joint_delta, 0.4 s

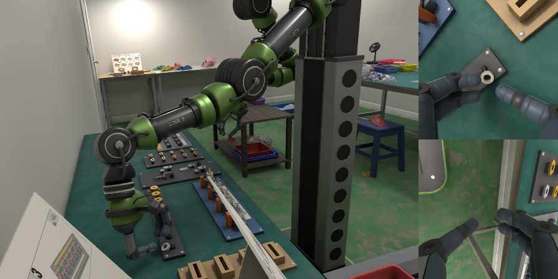R joints -10 -46 143 0 -108 2, 224 -198 45, 47 7 -88, 87 12 48, 26, tips 0 -22 145, 12 21 147, -12 21 147. L joints 15 49 32 -20 -73 -154, 639 413 26, -48 -7 -88, 65 64 -41, 17, tips 0 18 129, 12 -17 130, -12 -16 130. Torso joints 627. Base. Camera 706 1006 450, -30 -90 -31, -94 33 -6

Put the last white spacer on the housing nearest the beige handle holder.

R500500500500500500499i500500500m500500500 L499494513501493498501t500500500i500500500m500500500 B500500500
